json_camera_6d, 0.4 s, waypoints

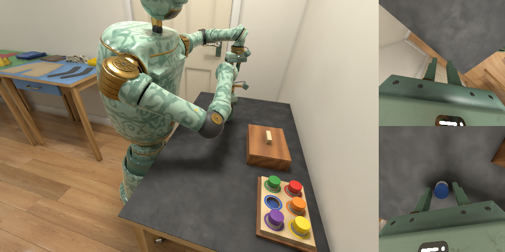R 186 -59 902, 14 79 60, 31 54 -78, 51. L 254 -297 1061, -2 82 57, -98 11 -18, 24. Base. Camera 1298, 1 -83 -56
{"right": {"position": [0.186, -0.059, 0.902], "rotation": [0.939, -0.300, 0.171, 0.315, 0.541, -0.780], "gripper": 0.051}, "left": {"position": [0.254, -0.297, 1.061], "rotation": [0.208, 0.558, -0.804, -0.978, 0.105, -0.180], "gripper": 0.024}, "base": [0.000, 0.000, 0.000]}

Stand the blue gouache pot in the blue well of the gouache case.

{"right": {"position": [0.185, -0.055, 0.906], "rotation": [0.938, -0.301, 0.170, 0.315, 0.541, -0.780], "gripper": 0.051}, "left": {"position": [0.253, -0.297, 1.061], "rotation": [0.208, 0.558, -0.804, -0.978, 0.105, -0.180], "gripper": 0.024}, "base": [0.000, 0.000, 0.000]}
